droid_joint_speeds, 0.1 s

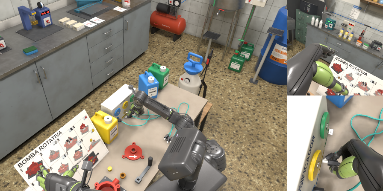R joints 66 27 -46 68 41 -95 121, 657 -230 59, 33 49 -80, 8 -86 -50, 3, tips 13 35 124, 16 62 125, 7 45 62, -10 43 56, -22 42 51. L joints 30 86 37 144 75 -101 117, 336 340 405, 79 -33 -52, -48 -86 -18, 96, tips 15 12 123, 21 -106 124, 4 -106 125, -13 -107 122, -28 -104 102. Torso joints 351. Base. Camera -193 432 1180, 55 -50 -66, -64 -76 4

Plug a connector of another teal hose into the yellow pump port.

[0.03, -0.05, -0.01, -0.08, -0.02, 0.02, -0.02, 1.00, 0.000, 0.000, 0.000, 0.000, 0.000, 0.000, 0.000, 0.000, 0.000, 0.000, 0.000, 0.000, 0.000, 0.000, 0.000, 0.00, 0.00, 0.00, 0.00, 0.00, 0.00, 0.00, 0.00, 0.000, 0.000, 0.000, 0.000, 0.000, 0.000, 0.000, 0.000, 0.000, 0.000, 0.000, 0.000, 0.000, 0.000, 0.000, 0.000, 0.000, 0.000, 0.00]
